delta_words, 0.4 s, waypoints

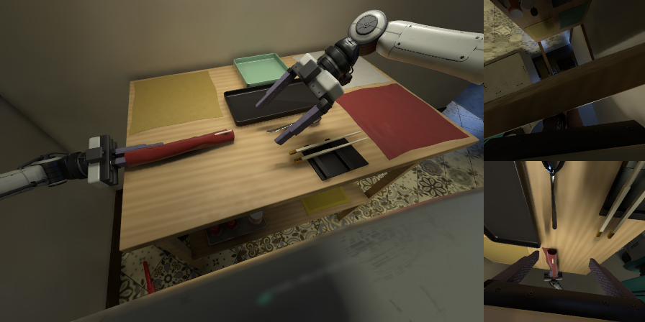R 75 338 372, -68 71 -20, 29 1 -96, 126. L -225 398 323, 96 3 29, -28 -21 94, 11. Base. Head -17 54. Camera 422, 0 81 58, 100 0 0

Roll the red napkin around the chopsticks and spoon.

R down 1 away 1 L down 8 away 2 tipnear 11 tipright 5 close 3 B499500500 E499499
